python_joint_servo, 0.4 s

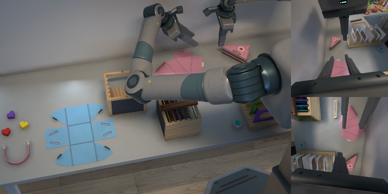R joints 72 15 -81 101 -104 98 13, 538 2 205, -4 -1 -100, 95 -32 -3, 0. L joints 48 35 -45 91 -86 84 -61, 603 110 212, -14 -68 -72, -98 20 0, 46. Torso joints 825. Base. Camera -616 892 1658, 55 -25 -79, -41 -91 0
right.servo_j([1.260, 0.270, -1.420, 1.770, -1.822, 1.710, 0.219])
right.gripper.move(0.000)
left.servo_j([0.831, 0.611, -0.783, 1.590, -1.496, 1.460, -1.061])
left.gripper.move(0.046)
torso.move(0.825)
base.move(0.000, 0.000, 0.000)

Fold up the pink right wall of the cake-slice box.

right.servo_j([1.260, 0.269, -1.420, 1.771, -1.823, 1.711, 0.221])
left.servo_j([0.830, 0.613, -0.782, 1.592, -1.495, 1.460, -1.061])
base.move(0.010, -0.023, 0.004)
